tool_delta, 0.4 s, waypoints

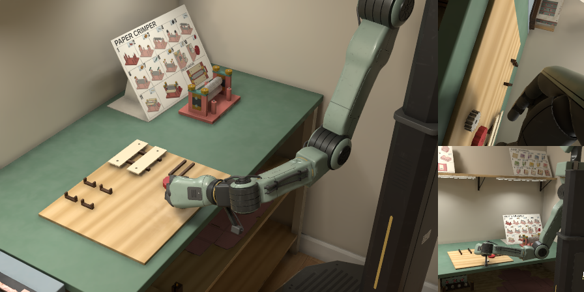R -72 1021 1322, -16 44 88, -98 -1 -17, 22, tips 19 28 148, 20 85 150, 8 52 89, -14 49 79. Base. Camera 1099, 1 55 83, 100 -3 0

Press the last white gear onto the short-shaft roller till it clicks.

R514500512500500500501t500500500i500500500m500500500r500500500 B500500500
